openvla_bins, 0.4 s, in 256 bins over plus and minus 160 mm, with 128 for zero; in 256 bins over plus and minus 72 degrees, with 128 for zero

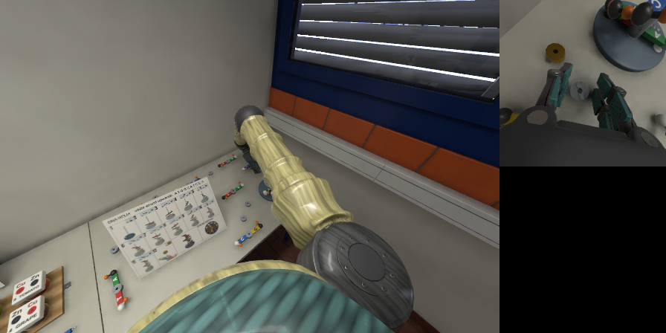R 65 16 1171, 54 80 27, -55 57 -61, 46. Base. Head -42 43. Camera 841, 0 -73 -68

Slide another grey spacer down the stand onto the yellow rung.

128 128 128 128 128 128 0 128 128 128 128 128
